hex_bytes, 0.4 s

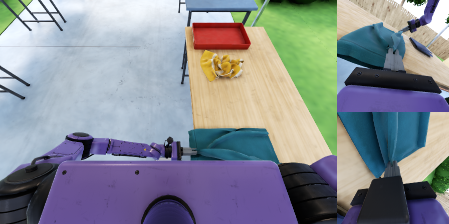R 567 680 24, 0 81 59, 0 -59 81, 3. L 137 690 100, 100 4 0, 1 -31 -95, 3. Base. Head 0 64. Camera 733, 0 90 44, 100 0 0

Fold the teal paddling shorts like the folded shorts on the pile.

80079E86A7AD80E7F9FBF7AB7E37F9800800800FFF800800800800800
